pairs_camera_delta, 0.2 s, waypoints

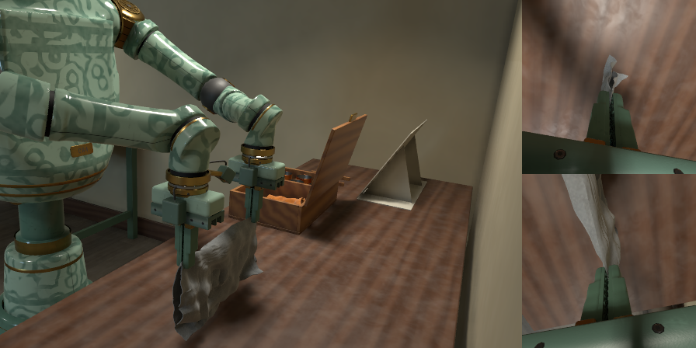R -124 140 742, -7 96 27, 89 19 -42, 2. L -18 88 952, -8 96 27, 89 19 -41, 2. Base. Camera 516, 7 -96 -28

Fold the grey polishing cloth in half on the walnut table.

R: position x=-10 y=+12 z=+9 rotation rx=-0.1 ry=+0.0 rz=-0.2 | L: position x=-10 y=+11 z=+8 rotation rx=-0.1 ry=+0.0 rz=-0.2 grip=+1 | base forward=+0 left=+0 turn_left=+0.0
